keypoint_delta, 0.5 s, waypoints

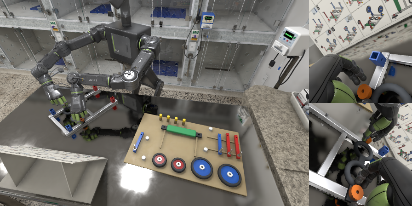R -559 683 705, 5 100 -4, 70 -6 -72, 33, tips 15 22 124, 24 71 125, 6 70 125, -10 40 66, -22 39 60. L -412 679 583, 2 100 -5, -18 5 98, 34, tips 15 -22 124, 24 -71 125, 7 -71 125, -10 -41 66, -21 -39 60. Base. Camera 725, 1 69 73, 100 -1 0

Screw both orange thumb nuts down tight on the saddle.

R505499499502499492486502507t500505500i500493500m500494500r500500500l500500500 L504503499499499492494501510t500496500i500505500m500506500r500500499l501500500 B500500500
